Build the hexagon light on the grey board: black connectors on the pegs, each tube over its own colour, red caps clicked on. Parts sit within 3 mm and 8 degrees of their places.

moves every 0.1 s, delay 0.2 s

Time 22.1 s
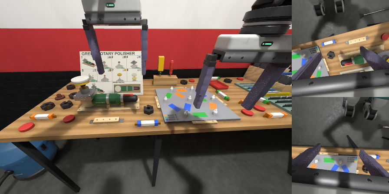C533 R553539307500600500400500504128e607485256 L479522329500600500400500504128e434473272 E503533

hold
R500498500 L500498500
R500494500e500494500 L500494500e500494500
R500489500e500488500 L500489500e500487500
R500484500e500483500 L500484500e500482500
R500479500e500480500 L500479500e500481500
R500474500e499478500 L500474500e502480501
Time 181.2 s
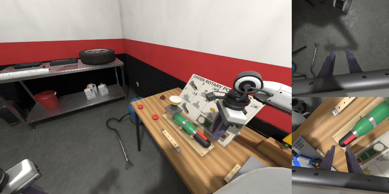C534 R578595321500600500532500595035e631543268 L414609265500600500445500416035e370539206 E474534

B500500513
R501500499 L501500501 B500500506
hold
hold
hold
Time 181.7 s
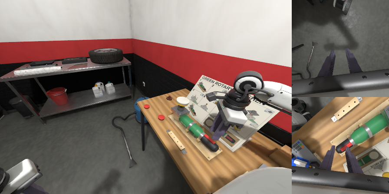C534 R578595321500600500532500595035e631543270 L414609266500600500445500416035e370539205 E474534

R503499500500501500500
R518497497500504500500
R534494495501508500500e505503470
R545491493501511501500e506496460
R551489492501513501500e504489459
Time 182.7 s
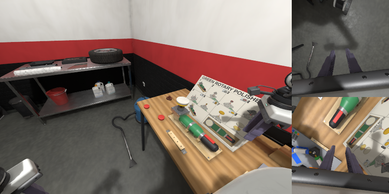C534 R609589316498600502556499583035e633537245 L414609266500600500445500416035e370539205 E474534

R553494502502514500500e499498496
R553496508501514500500e501498506
R552498514501514500500e502498516
R549503522501514500500e503499526
R544506529502513501500e502501532
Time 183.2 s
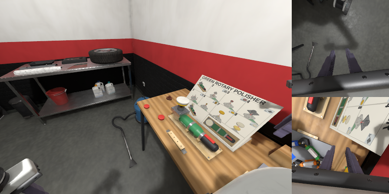C534 R642584317497600506577498563035e632532240 L414609266500600500445500416035e370539205 E474534

R534507533508510503500e501504524
R524506532514507504500
R515504528518504505500
R509503524519502505500
R507501521518501505500
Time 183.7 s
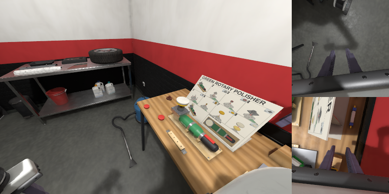C534 R661587331493598518588498547035e633534252 L414609266500600500445500416035e370539205 E474534

R505500519518501505500
R504500516516501505500
R503500512512500504500
R501500507507500502500
hold
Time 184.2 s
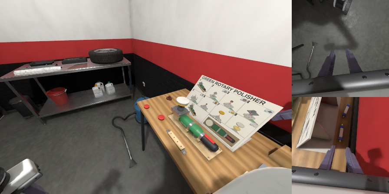C534 R665587343484584551590492543035e633542248 L414609266500600500445500416035e370539205 E474534

hold
hold
Re501493499
Re502484498
Re501480496
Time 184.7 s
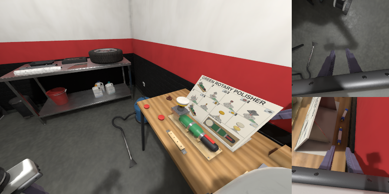C534 R665587344483582554590491543035e632544248 L414609266500600500445500416035e370539205 E474534

Re501479497
Re500477500
Re500478501
Re499474502
Re498477502
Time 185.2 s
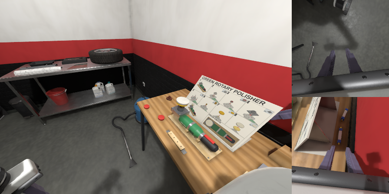C534 R665588344483582554590491543035e633534246 L414610266500600500445500416035e370539205 E474534

Re498480504
Re497479505
R500501500e497480507
Re497483507
hold
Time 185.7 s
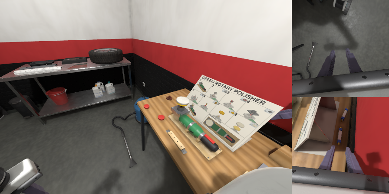C534 R665587344483582554590491543035e632521248 L414609266500600500445500416035e370539205 E474534

hold
hold
R497512508
R494524516
R493530520499499501500
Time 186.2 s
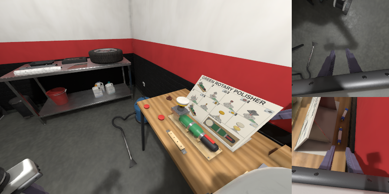C534 R665588344483582554590491542035e631517250 L414609266500600500445500416035e370539205 E474534

R493531520
R493532521
R493532521500500500500
R493532521
R493531520499500500500
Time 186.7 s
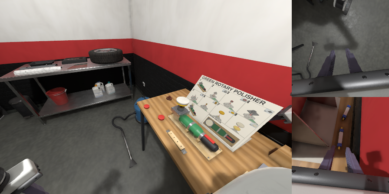C534 R661605355481582553590492544035e632524260 L414609266500600500445500416035e370539205 E474534

R494528518
R495523515500500500500
R496519513
R496518511
R497517510
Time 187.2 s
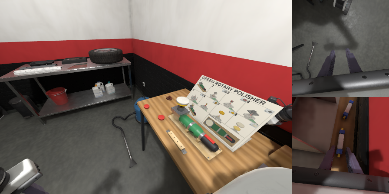C534 R657620365480583553590493544035e630533274 L414609266500600500445500416035e370539205 E474534

R497514509
R498508505
hold
hold
R500500500500500500474
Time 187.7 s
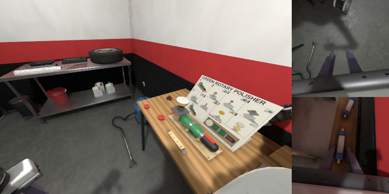C534 R656627370481583553590493544035e627537282 L414609266500600500445500416035e370539205 E474534

hold
hold
hold
hold
hold
hold
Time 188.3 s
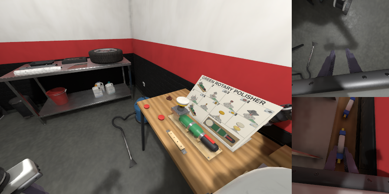C534 R656627370481583553590493544020e627537283 L414609266500600500445500416035e370539205 E474534

hold
R503490493
R505479486
R507472482
R507469481
R508464478
R508460475
